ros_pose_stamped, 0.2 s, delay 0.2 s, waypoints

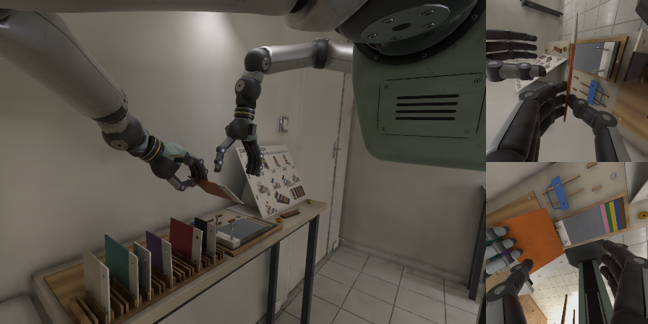R 485 -36 1046, 1 14 -99, -26 -96 -14, 107, tips 0 -64 145, 23 62 146, 0 61 146, -23 62 147. L 540 70 1020, 1 -84 -54, -1 54 -84, 0, tips 0 8 144, 23 -7 146, 0 -7 146, -23 -7 146. Base. Camera 28 496 1166, 63 -77 -14, -77 -64 5
right_pose: {position: {x: 0.4846, y: -0.0357, z: 1.0458}, orientation: {x: -0.989, y: 0.129, z: 0.005, w: 0.070}}
right_gripper: {position: 0.1074}
right_thumb: {thumb_x: 0.0000, thumb_y: -0.0637, thumb_z: 0.1447}
right_index: {index_x: 0.0230, index_y: 0.0618, index_z: 0.1465}
right_middle: {middle_x: 0.0000, middle_y: 0.0615, middle_z: 0.1462}
right_ring: {ring_x: -0.0230, ring_y: 0.0623, ring_z: 0.1465}
left_pose: {position: {x: 0.5398, y: 0.0699, z: 1.0203}, orientation: {x: -0.006, y: 0.877, z: -0.481, w: 0.000}}
left_gripper: {position: 0.0000}
left_thumb: {thumb_x: 0.0000, thumb_y: 0.0078, thumb_z: 0.1441}
left_index: {index_x: 0.0230, index_y: -0.0065, index_z: 0.1463}
left_middle: {middle_x: 0.0000, middle_y: -0.0072, middle_z: 0.1459}
left_ring: {ring_x: -0.0230, ring_y: -0.0074, ring_z: 0.1461}
base: {forward: 0.0000, left: 0.0000, turn_left: 0.000}

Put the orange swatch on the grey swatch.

right_pose: {position: {x: 0.4841, y: -0.0027, z: 1.0399}, orientation: {x: -0.997, y: 0.001, z: 0.007, w: 0.082}}
right_gripper: {position: 0.1079}
right_thumb: {thumb_x: 0.0000, thumb_y: -0.0639, thumb_z: 0.1447}
right_index: {index_x: 0.0230, index_y: 0.0616, index_z: 0.1464}
right_middle: {middle_x: 0.0000, middle_y: 0.0618, middle_z: 0.1461}
right_ring: {ring_x: -0.0230, ring_y: 0.0619, ring_z: 0.1458}
left_pose: {position: {x: 0.5402, y: 0.0605, z: 1.0114}, orientation: {x: -0.005, y: 0.790, z: -0.613, w: 0.000}}
left_thumb: {thumb_x: 0.0000, thumb_y: -0.0133, thumb_z: 0.1330}
left_index: {index_x: 0.0230, index_y: 0.0071, index_z: 0.1403}
left_middle: {middle_x: 0.0000, middle_y: 0.0037, middle_z: 0.1405}
left_ring: {ring_x: -0.0230, ring_y: 0.0036, ring_z: 0.1405}
